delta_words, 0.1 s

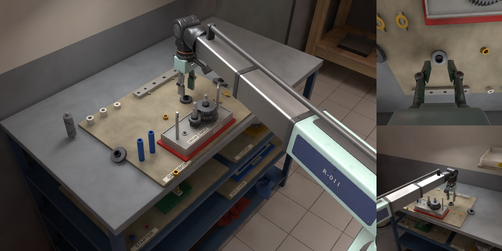R 1 759 1059, 0 100 0, -67 0 -75, 39. Base. Camera 826, 1 66 75, 100 -1 0

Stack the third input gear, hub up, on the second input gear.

R down 10 B500500500
